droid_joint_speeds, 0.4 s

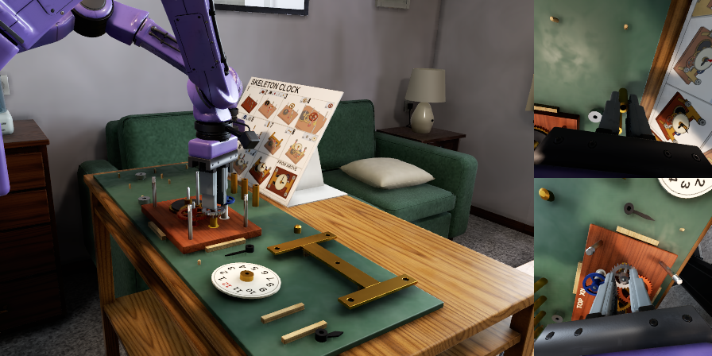R joints 135 2 29 104 134 47 94, 467 -80 878, 0 0 -100, -87 -50 0, 22. L joints 113 10 29 65 -19 -68 -45, 619 173 857, 0 0 -100, 100 1 0, 15. Torso joints 715. Base. Camera 109 -820 1179, 52 80 -30, 84 -54 3

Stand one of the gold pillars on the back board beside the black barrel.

[-0.19, -0.11, -0.08, -0.58, 0.15, 0.33, 0.26, 0.76, 0.47, -0.06, 0.03, 0.56, 0.06, 0.05, 0.30, 1.00, 0.000, 0.000, 0.000, 0.000]
